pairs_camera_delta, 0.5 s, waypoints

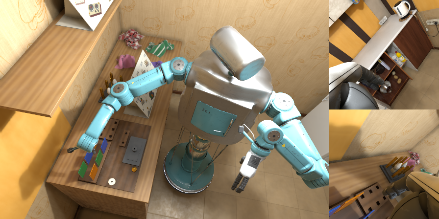R -375 173 1105, -6 57 82, -15 -81 56, 96, tips 15 -12 123, 23 101 126, 6 106 125. L 293 259 821, -7 57 82, 42 -73 54, 96, tips 15 12 123, 21 -106 124, 4 -106 125. Base. Camera 1271, 7 -57 -82

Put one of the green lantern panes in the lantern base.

R: position x=+0 y=-2 z=+0 rotation rx=-0.1 ry=-0.1 rz=+0.1 thumb thumb_x=+0 thumb_y=+0 thumb_z=+1 index index_x=+0 index_y=+4 index_z=-2 middle middle_x=+0 middle_y=-1 middle_z=+0 | L: position x=+0 y=-2 z=+1 rotation rx=-0.1 ry=+0.0 rz=+0.0 | base forward=+32 left=+9 turn_left=+5.8
